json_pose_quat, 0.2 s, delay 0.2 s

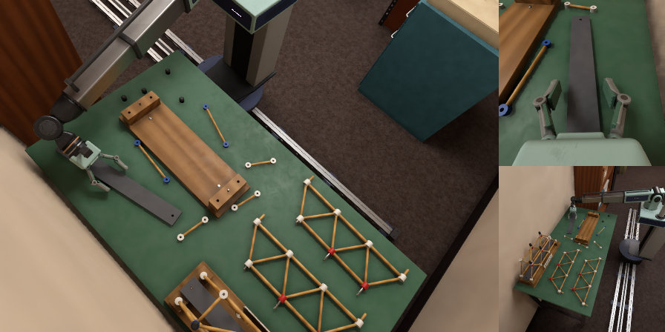R 863 313 27, -19 82 -54, 98 22 0, 72. Base. Camera 908 766 1012, -35 -18 -92, -68 72 12
{"arm": {"position": [0.863, 0.313, 0.027], "rotation": [0.375, -0.549, -0.685, -0.299], "gripper": 0.072}, "base": [0.000, 0.000, 0.000]}

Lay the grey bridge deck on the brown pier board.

{"arm": {"position": [0.863, 0.313, 0.018], "rotation": [0.373, -0.549, -0.685, -0.299]}}
